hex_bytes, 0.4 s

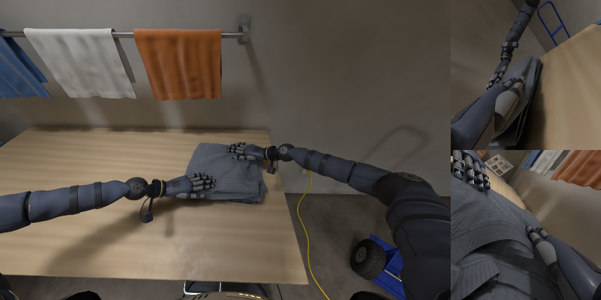R 91 582 475, -30 94 17, -82 -35 46, 29, tips 56 104 74, 27 143 96, 4 154 102, -17 145 97, -40 122 85. L -129 581 291, 32 94 12, -88 34 -34, 30, tips 55 -104 74, 26 -144 96, 5 -153 102, -17 -145 97, -40 -123 85. Base. Head 0 46. Camera 1395, 0 72 70, 100 0 0

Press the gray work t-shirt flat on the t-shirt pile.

8037D884A800800800B2E80080080080080080080080080080080080080080080080781783B800800800B1580080080080E806805800800800800800800800800800800800800800800
